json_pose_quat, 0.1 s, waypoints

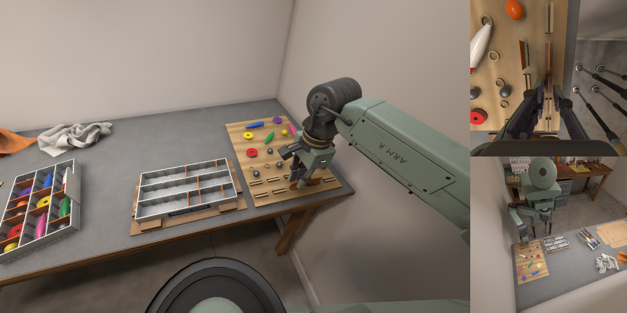R 485 -270 851, 0 0 -100, -100 -1 0, 16. Base. Head -14 46. Camera 234 -20 1261, 67 -17 -72, -24 -97 0
{"arm": {"position": [0.485, -0.270, 0.851], "rotation": [0.002, 0.709, -0.705, 0.000], "gripper": 0.016}, "base": [0.000, 0.000, 0.000], "head": [-0.245, 0.803]}

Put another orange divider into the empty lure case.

{"arm": {"rotation": [0.002, 0.709, -0.705, 0.001], "gripper": 0.000}, "base": [0.000, 0.000, 0.001], "head": [-0.232, 0.796]}
